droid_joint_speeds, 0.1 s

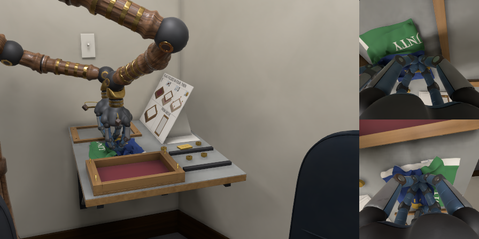R joints 78 70 -135 120 46 -65 -14, 407 -341 40, 0 1 -100, 28 96 1, 0, tips 0 -11 178, 13 1 179, 0 9 176, -12 3 179. L joints -7 49 -81 65 60 -76 -49, 524 -253 36, -16 -13 -98, 46 87 -19, 5, tips 0 11 179, 11 -4 178, -1 -13 175, -11 -4 179. Torso joints 504. Base. Camera -886 -980 587, 92 26 -29, 28 -96 1

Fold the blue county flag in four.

[0.00, 0.00, 0.00, 0.00, 0.00, 0.00, 0.00, 0.87, 0.000, -0.099, 0.033, 0.141, -0.003, 0.049, 0.000, 0.134, 0.047, -0.146, 0.003, 0.053, 0.00, 0.00, 0.00, 0.00, 0.00, 0.00, 0.00, 0.87, 0.000, 0.110, 0.038, 0.138, -0.002, 0.048, 0.001, -0.113, 0.047, -0.150, 0.003, 0.058, 0.000, 0.000, 0.000, 0.00]
